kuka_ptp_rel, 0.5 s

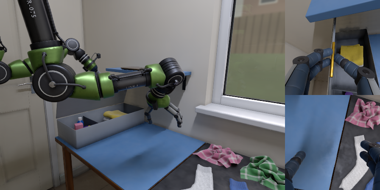R joints 34 3 97 39 -110 39, 491 -379 202, 44 0 -90, 28 -95 14, 109, tips 0 -64 145, 12 63 147, -12 63 146. L joints -11 -6 122 19 -76 77, 562 143 336, 73 22 -64, -2 -94 -35, 1, tips 0 10 145, 12 -8 147, -12 -9 147. Torso joints 803. Base. Camera -89 -759 467, 74 64 -22, 66 -76 1

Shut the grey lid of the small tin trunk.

R: GRIP(109.9)
L: PTP_REL {A1 -12.99, A2 2.69, A3 -8.13, A4 -16.69, A5 2.92, A6 8.32}
L: GRIP(0.0)
